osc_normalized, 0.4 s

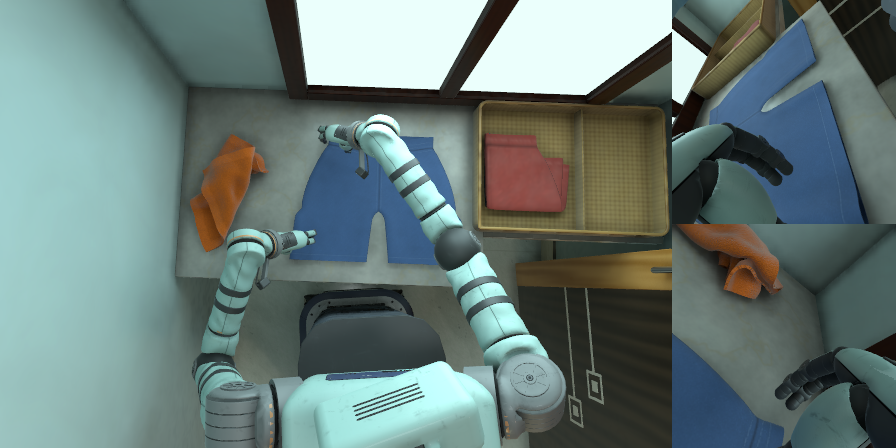R 602 48 797, -1 0 -100, 51 86 0, 47, tips 13 10 105, 18 69 106, 3 70 105. L 359 156 793, -1 0 -100, -33 94 1, 48, tips 12 -9 104, 18 -69 105, 4 -70 105. Base. Camera 268 73 1989, 11 -1 -99, -6 -100 0

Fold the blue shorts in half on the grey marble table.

[0.005, 0.013, -0.090, 0.000, 0.000, 0.000, -0.18, 0.000, 0.000, 0.000, 0.000, 0.000, 0.000, 0.000, 0.000, 0.000, 0.006, -0.002, -0.080, 0.000, 0.000, 0.000, -0.20, 0.000, 0.000, 0.000, 0.000, 0.000, 0.000, 0.000, 0.000, 0.000, 0.000, 0.000, 0.000]
